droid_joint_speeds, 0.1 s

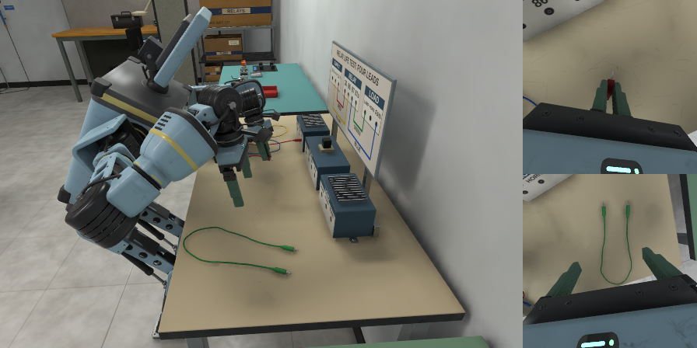R joints 145 79 -80 116 102 -111 49, 411 -421 1053, 17 -3 -99, -18 -98 0, 110. L joints 120 12 -78 103 76 -89 51, 486 -54 934, 26 -22 -94, -63 -78 1, 11. Torso joints 337. Base. Camera 436 -1037 1467, 3 85 -53, 100 -5 -3

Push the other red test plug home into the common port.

[0.00, 0.00, 0.00, -0.01, 0.00, 0.00, -0.01, 0.00, -0.02, 0.17, -0.03, -0.31, -0.24, -0.25, 0.93, 1.00, -0.001, 0.000, 0.000, 0.00]
